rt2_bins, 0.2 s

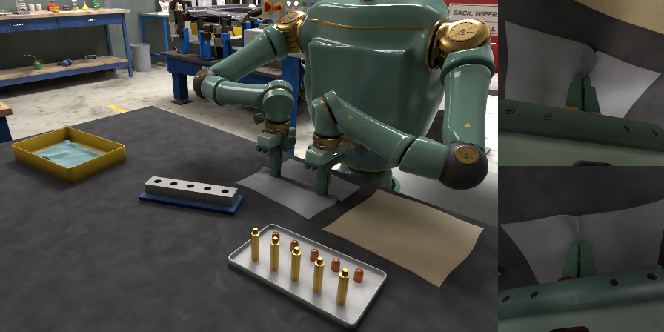R 375 -89 15, 1 0 -100, -100 -1 -1, 2. L 374 63 15, 0 0 -100, 100 1 0, 2. Base. Camera 1104 497 486, -65 -62 -44, -69 73 0

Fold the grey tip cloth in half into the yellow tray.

0 128 129 132 128 128 128 250 128 128 132 128 128 128 250 128 128 128
